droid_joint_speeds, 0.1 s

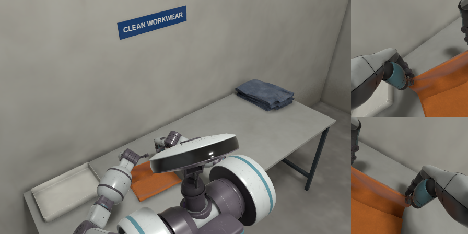R joints 40 39 -31 96 22 -65 38, 777 -303 910, 14 1 -99, 98 -10 14, 0, tips 21 40 154, 29 61 154, 6 61 153. L joints 59 14 -60 85 12 -72 55, 797 -80 911, 14 -1 -99, -99 6 -14, 0, tips 21 -45 153, 31 -64 155, 6 -63 154. Torso joints 550. Base. Camera -426 368 2176, 68 -45 -58, -58 -81 -4

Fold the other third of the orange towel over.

[-0.28, 0.11, 0.09, 0.35, -0.21, 0.07, 0.19, 1.00, 0.000, 0.000, 0.000, 0.000, 0.000, 0.000, 0.000, 0.000, 0.000, -0.17, 0.13, -0.05, 0.40, -0.34, -0.07, 0.18, 1.00, 0.000, 0.000, 0.000, 0.000, 0.000, 0.000, 0.000, 0.000, 0.000, 0.000, 0.000, 0.000, 0.00]
